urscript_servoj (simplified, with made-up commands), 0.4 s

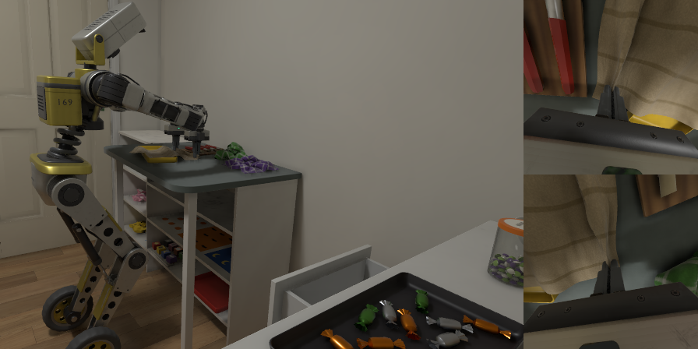R joints 71 3 -74 62 67 -94 -33, 509 14 819, 0 0 -100, 100 -1 0, 2. L joints 71 39 -75 83 75 -90 -49, 508 220 819, -1 0 -100, -100 1 1, 2. Torso joints 355. Base. Camera -371 -1455 1142, 65 73 -23, 76 -65 7
right: servoj([1.2430, 0.0449, -1.2989, 1.0857, 1.1664, -1.6334, -0.5809])
right: rq_move(250)
left: servoj([1.2319, 0.6858, -1.3163, 1.4408, 1.3136, -1.5760, -0.8619])
left: rq_move(250)
set_torso([0.355])
set_base([0.000, 0.000, 0.0000])

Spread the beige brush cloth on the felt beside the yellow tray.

right: servoj([1.2925, 0.0927, -1.2597, 1.2636, 1.1810, -1.7312, -0.4671])
right: rq_move(246)
left: servoj([1.2867, 0.7540, -1.2675, 1.5901, 1.3425, -1.6505, -0.7916])
left: rq_move(246)
